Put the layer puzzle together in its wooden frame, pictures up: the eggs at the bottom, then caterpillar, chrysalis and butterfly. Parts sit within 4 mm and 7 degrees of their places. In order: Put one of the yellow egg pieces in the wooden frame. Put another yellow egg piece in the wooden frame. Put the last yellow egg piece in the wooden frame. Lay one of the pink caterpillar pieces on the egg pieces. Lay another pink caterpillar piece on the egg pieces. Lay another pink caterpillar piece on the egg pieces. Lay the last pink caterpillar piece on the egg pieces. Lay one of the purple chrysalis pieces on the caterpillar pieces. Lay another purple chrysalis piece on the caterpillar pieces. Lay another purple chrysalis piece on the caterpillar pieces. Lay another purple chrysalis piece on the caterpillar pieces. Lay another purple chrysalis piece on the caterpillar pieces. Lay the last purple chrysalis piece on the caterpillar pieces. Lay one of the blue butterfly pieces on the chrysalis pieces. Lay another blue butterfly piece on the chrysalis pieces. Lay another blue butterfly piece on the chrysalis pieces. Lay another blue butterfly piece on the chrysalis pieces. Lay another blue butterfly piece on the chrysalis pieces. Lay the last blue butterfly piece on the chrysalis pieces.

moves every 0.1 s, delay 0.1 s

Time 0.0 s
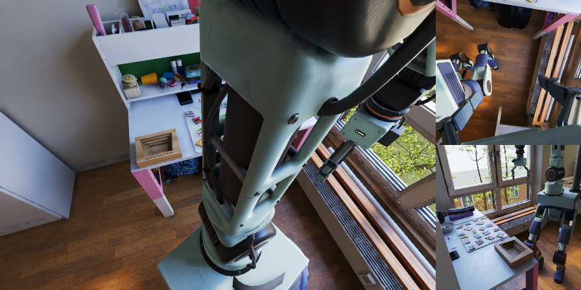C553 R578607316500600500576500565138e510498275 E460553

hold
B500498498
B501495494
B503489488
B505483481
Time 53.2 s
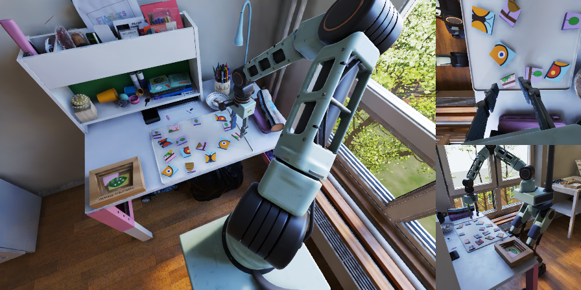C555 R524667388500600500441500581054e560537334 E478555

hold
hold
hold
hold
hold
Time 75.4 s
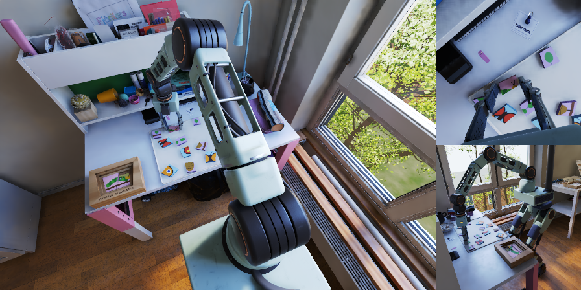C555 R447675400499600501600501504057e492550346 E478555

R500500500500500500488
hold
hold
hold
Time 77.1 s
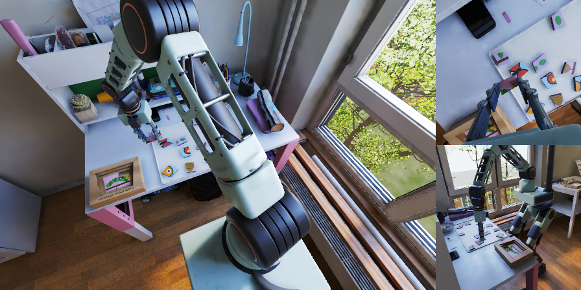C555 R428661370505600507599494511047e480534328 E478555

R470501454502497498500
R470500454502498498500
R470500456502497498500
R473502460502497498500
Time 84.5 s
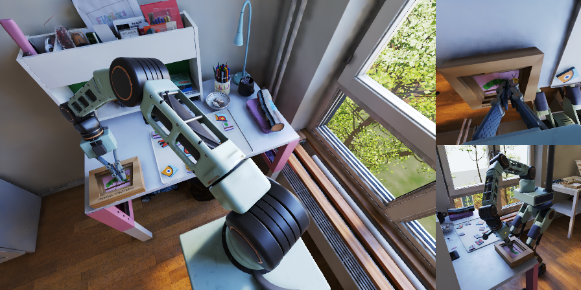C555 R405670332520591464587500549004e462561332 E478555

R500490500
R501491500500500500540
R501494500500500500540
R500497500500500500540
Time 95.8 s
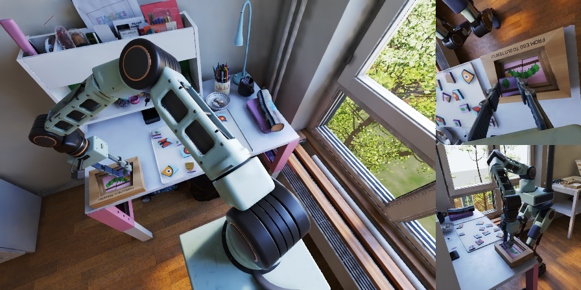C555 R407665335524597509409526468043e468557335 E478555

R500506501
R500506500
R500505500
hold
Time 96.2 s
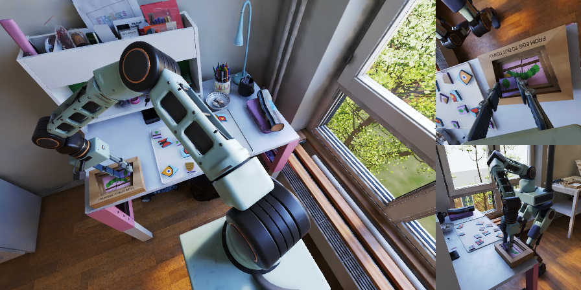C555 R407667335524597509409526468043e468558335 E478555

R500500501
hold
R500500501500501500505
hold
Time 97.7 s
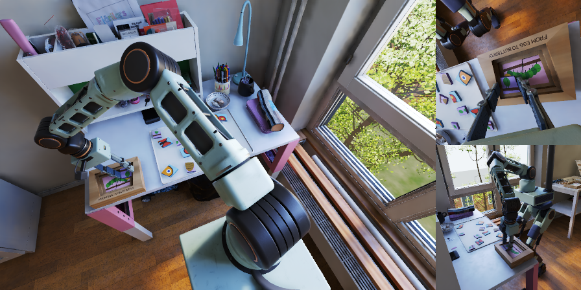C555 R407668336524597509409526468048e468558335 E478555

R500483501
R503484503500504500500
R507491508500509500500
R514496516500519501500
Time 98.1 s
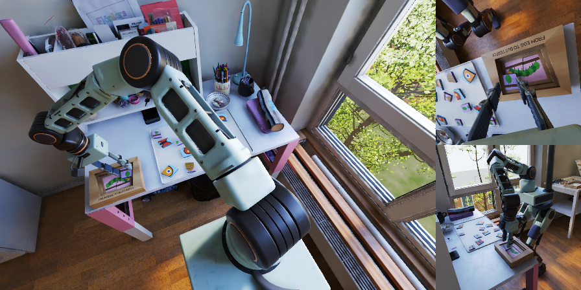C555 R407663336524597509408526470043e469555335 E478555

R521499523500528503500e523496515
R525500529499534503500e530497518
R527500531500538503500e531496517
R528500532501540503500
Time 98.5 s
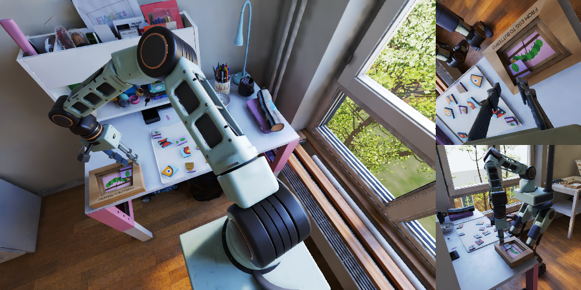C555 R415662345522597499403522506043e478553340 E478555

R529500532501539503500
R528500532501538503500
R528500532502539503500
R528500532502539502500
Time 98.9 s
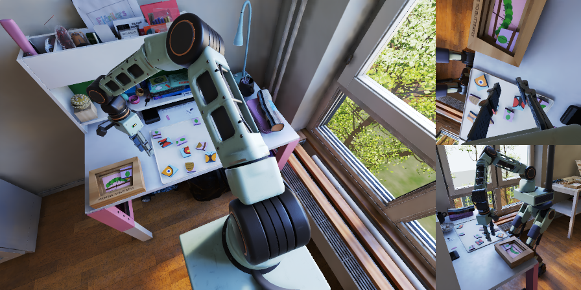C555 R428662360514598489422518561043e492550346 E478555

R528500533503539501500
R528500533503538501500
R527500532503538501500e523493502
R529500534504540501500e521494501
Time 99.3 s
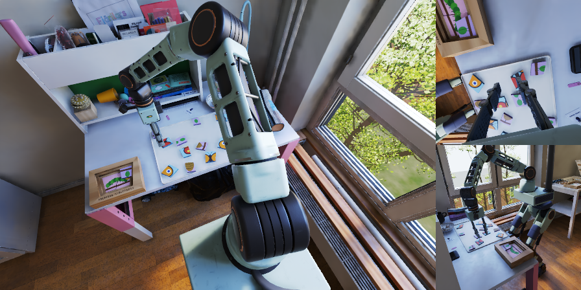C555 R440662374505599488468513594043e503546347 E478555

R528500533504539500500e517493499
R528500532503539499500
R529500533503539499500
R529500534503539498500
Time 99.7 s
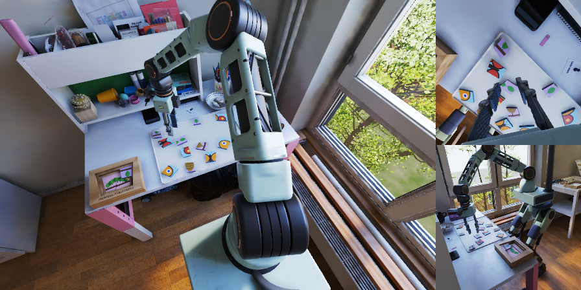C555 R451662386498600491519509598043e511543347 E478555

R529500534503539498500
R527501533503538498500
R527502531503537497500
R523507527502533497500
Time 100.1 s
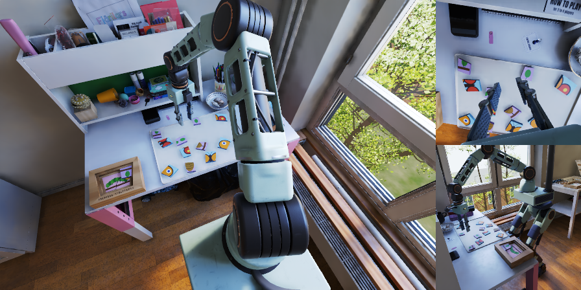C555 R465662403497600497575504566043e512543347 E478555

R519513521502526498500
R512514513501515499500
R505510506501507499500
R501505502
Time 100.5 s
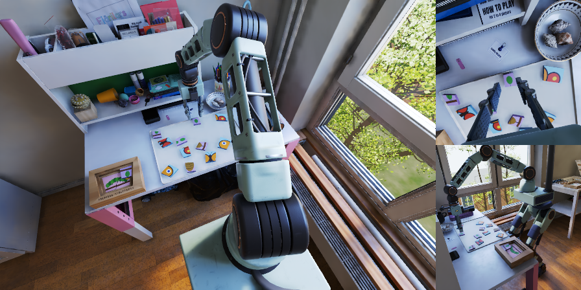C555 R473666411499600500594501534043e511547349 E478555

hold
hold
hold
hold
hold
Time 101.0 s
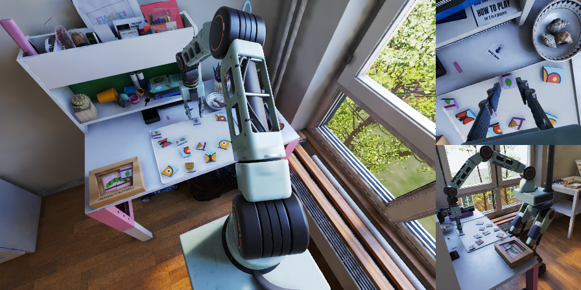C555 R473668412500600500595500531043e511548350 E478555

hold
R500505499
R500510499
R500514499
R500514499501500501500e502507504
R499511499e503505503
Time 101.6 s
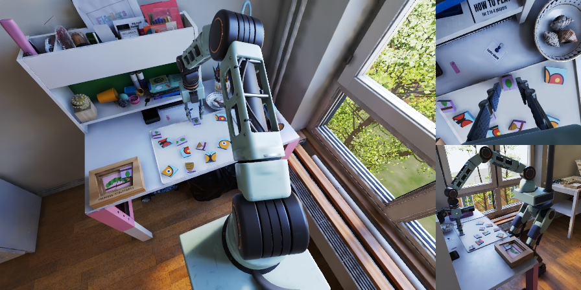C555 R473670412500600500595500531043e510550350 E478555

R500506499e501503502
Re500501501
hold
hold
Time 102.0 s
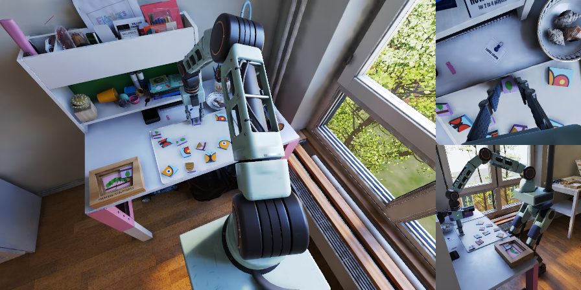C555 R473675412499600501595501531043e511551351 E478555

R500500500500500500489
hold
hold
hold
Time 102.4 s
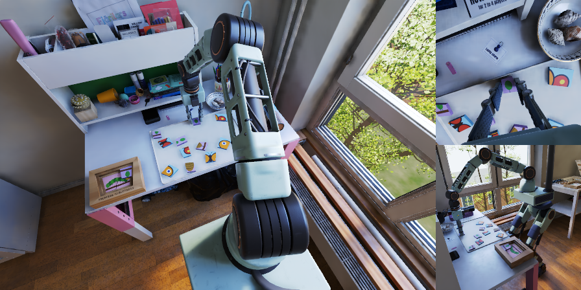C555 R473675412499600501595501531034e511551351 E478555

hold
R500500500500500500496
hold
hold
R499492500
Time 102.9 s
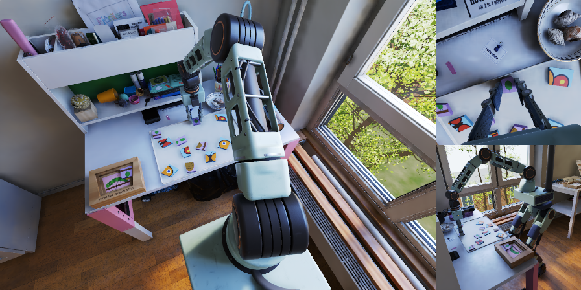C555 R473675412499600501595501531034e511551351 E478555

R498482498500497500500
R493471491500490501500
R488468483499483501500
R481474474499473502500
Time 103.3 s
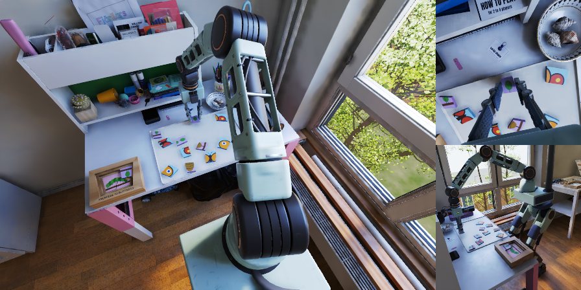C555 R472668410498600501593501537034e512546349 E478555

R475488467498465503500
R473496464498462503500
R473499463497461503500e504499500
R472500462496461503500e503504502
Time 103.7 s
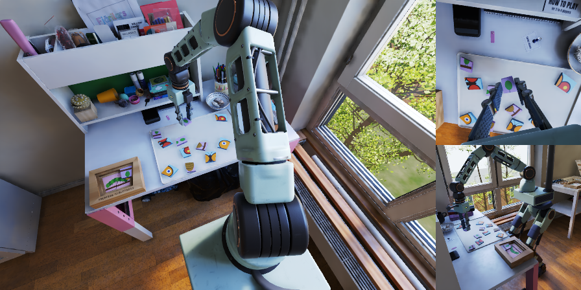C555 R462660397495600498565504576034e514539345 E478555

R473501463496461502500e499506503
R473501464496461502500
R473500464496461502500
R472500463496461501500
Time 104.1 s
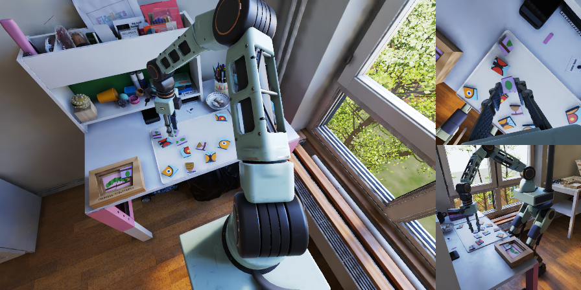C555 R450660381495599490511510599034e513541346 E478555

R472500462496461500500
R473500463496461500500
R472500463496460500500
R472500463496460499500
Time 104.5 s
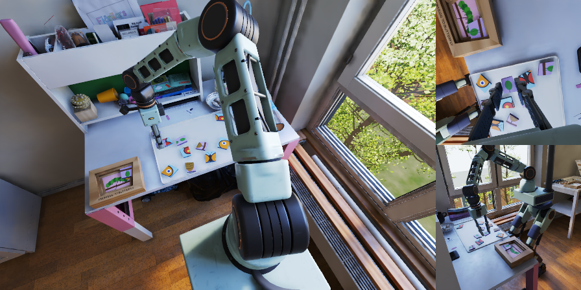C555 R438660365503599484454516588034e505545347 E478555

R473500463497461498500e469514498
R473500463497461498500
R473500463498460498500
R473500464498461497500
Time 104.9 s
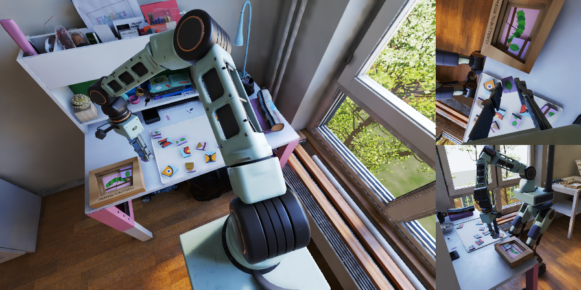C555 R426660348515598484414521546034e492550346 E478555

R473500465499462497500
R475503467499464497500
R478504470499468497500
R484503478500476498500e477510488
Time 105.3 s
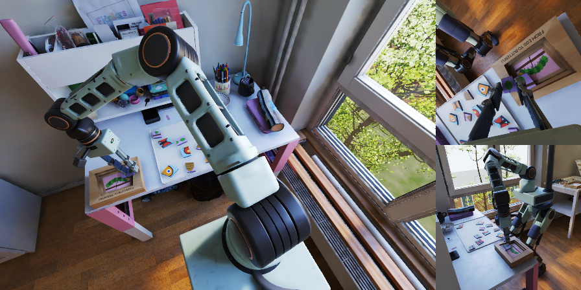C555 R415661333526596495404526491034e475554339 E478555

R490501486500485499500
R495500494500493500500
hold
hold
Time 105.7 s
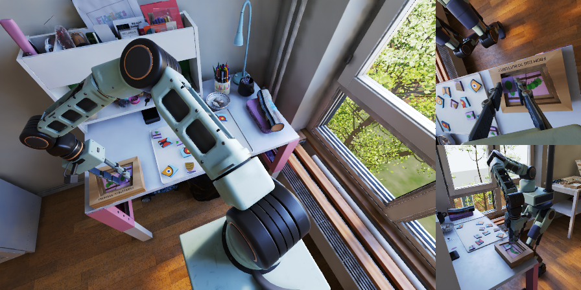C555 R410661326529596502410528467034e468557335 E478555

hold
hold
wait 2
R501503500
R501506500499500500500
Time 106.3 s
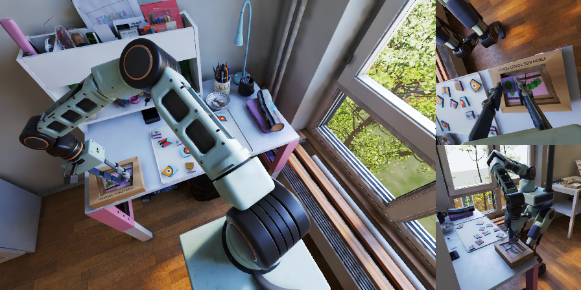C555 R409661326529596502410528467034e468557335 E478555

R501507500499500499500
R500507501
R500506500
R500504500
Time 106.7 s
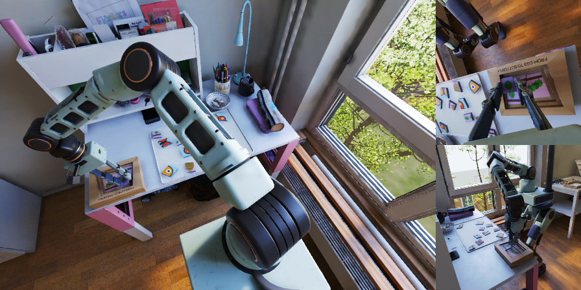C555 R410664326530595501410529466034e468559335 E478555

R500503500
R499503500
R499502501
R500501502
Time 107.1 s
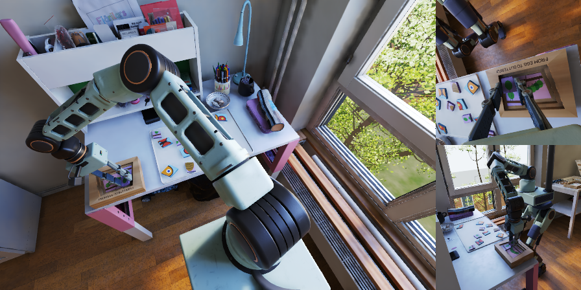C555 R410666326530595501410529466034e467560335 E478555

R500501501
R500502500501500500500
R500502499502500501500
R500503498503500501500
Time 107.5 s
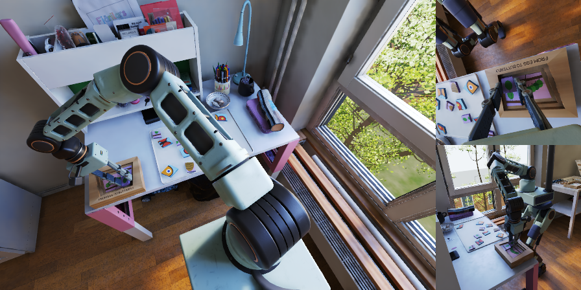C555 R410666327530595501410529466034e467560335 E478555

R501503499503499500500
R501504499503499500500
hold
R499500500501500500510
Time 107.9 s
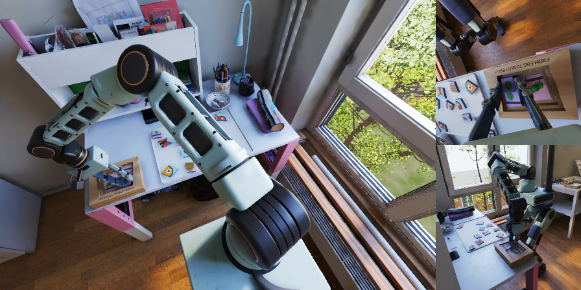C555 R410668326529595506410530467034e466559334 E478555

R499500500501500500505
hold
hold
R501499500
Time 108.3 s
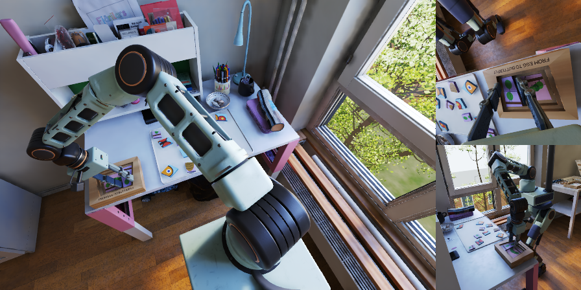C555 R410668326529595507410530467039e466559334 E478555

R502500500
R502500501
hold
hold
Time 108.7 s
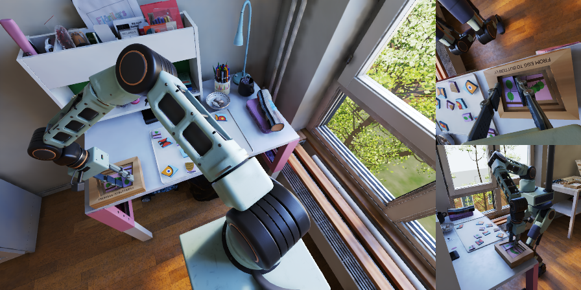C555 R410668326529595507410530467039e466559334 E478555

hold
R500492499
R500484499500500500507
R500484500
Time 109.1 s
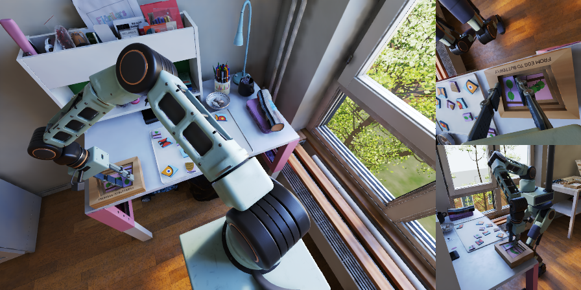C555 R411667326529595507410530467039e467558334 E478555

R501489501500502500500
R506495502499509501500
R511498503499517502500
R518500506500526502500e521494513
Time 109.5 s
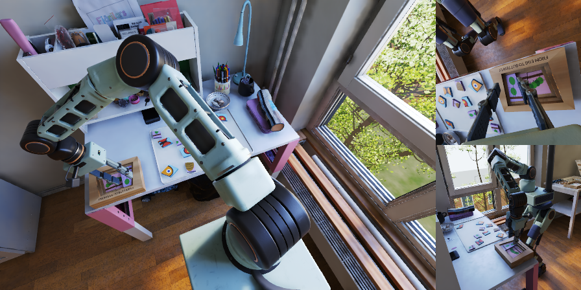C555 R411662326529596505408529472046e469554334 E478555

R522500507500532503500
R524500508500536503500
R525500508501538503500
R525500508502538503500
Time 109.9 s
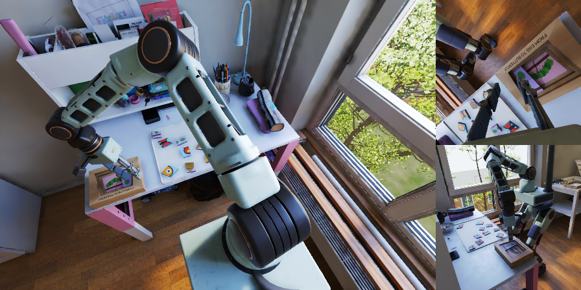C555 R420662329524597493404525515046e480550339 E478555

R525500508502538503500
R525500508502538503500e532481503
R525500508502538502500e530481500
R525500508503538501500e526479495
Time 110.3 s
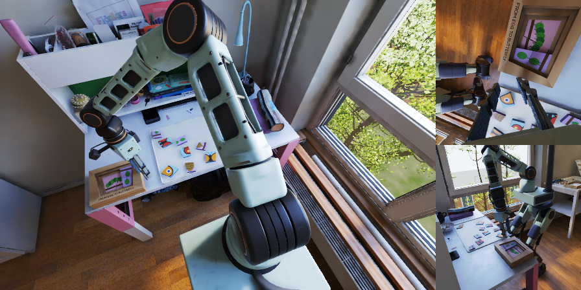C555 R431662333513598486427519566046e493541341 E478555

R525500508503538501500
R525500508503538501500
R525500509504538500500
R524500508504537499500
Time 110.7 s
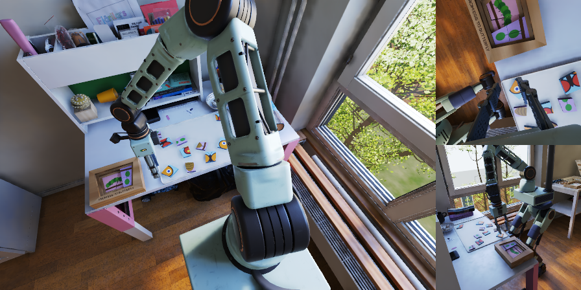C555 R442662336502599486475514596046e504532338 E478555

R525500509503538499500
R526500509503538499500
R525499508503537498500
R525499508503537497500
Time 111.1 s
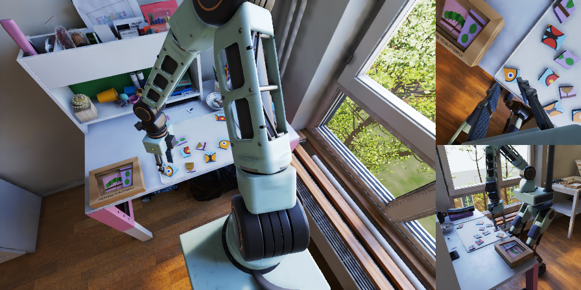C555 R453662340496600492531509595046e507522330 E478555

R526500509503538497500
R525501508503538497500
R524502508502537497500
R521508507501531497500
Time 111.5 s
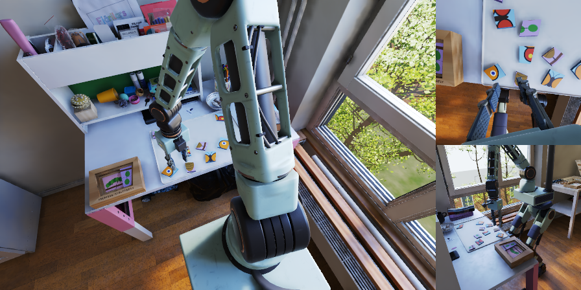C555 R462662344496600497573505569046e505517322 E478555

R516513505501524497500
R510513503501514498500
R505509501500506499500
R502505501500502499500
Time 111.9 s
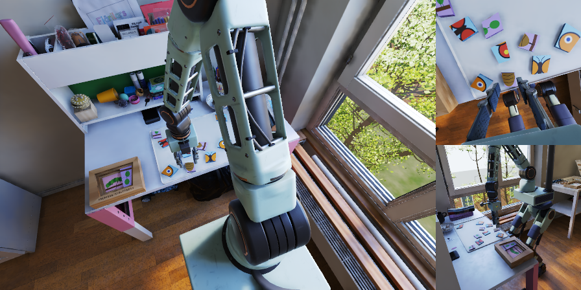C555 R471666346499600500595500531046e501517322 E478555

hold
hold
hold
hold
hold
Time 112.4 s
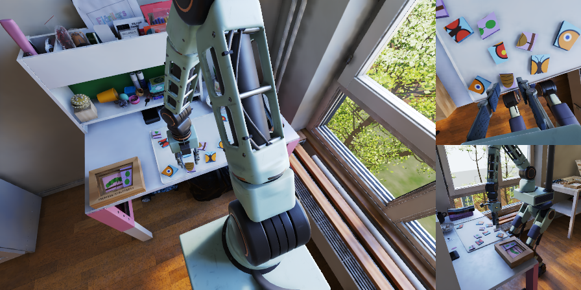C555 R471668347500600500596500529046e500518323 E478555

hold
R500505500
R500510500500500501500
R500513500
R501514500
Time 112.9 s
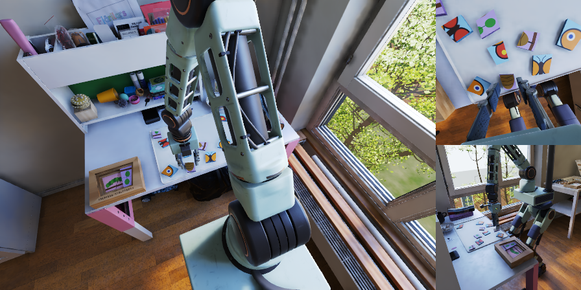C555 R471671346500600500596500529046e499519324 E478555

R500511500
R499506500
R500502500
hold
